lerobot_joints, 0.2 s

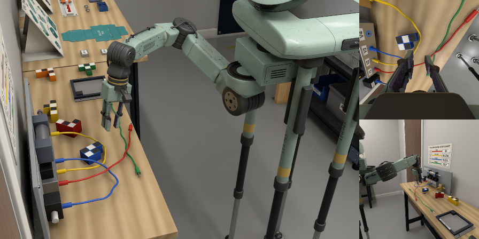R joints 76 107 -73 116 107 -85 119, 672 -76 129, 21 9 -97, -94 -26 -23, 27. Torso joints 601. Base. Camera 860 1127 973, -28 -78 -57, -95 32 2
{"j1.pos": 75.6, "j2.pos": 106.6, "j3.pos": -73.3, "j4.pos": 116.2, "j5.pos": 107.4, "j6.pos": -84.7, "j7.pos": 118.9, "grip.pos": 22, "t1.pos": 600.5, "forward.pos": 0.0, "left.pos": 0.0, "turn_left.pos": 0.0}

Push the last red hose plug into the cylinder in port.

{"j1.pos": 77.9, "j2.pos": 108.8, "j3.pos": -73.7, "j4.pos": 117.0, "j5.pos": 108.7, "j6.pos": -87.1, "j7.pos": 126.4, "grip.pos": 22, "t1.pos": 600.5, "forward.pos": 0.0, "left.pos": 0.0, "turn_left.pos": 0.0}
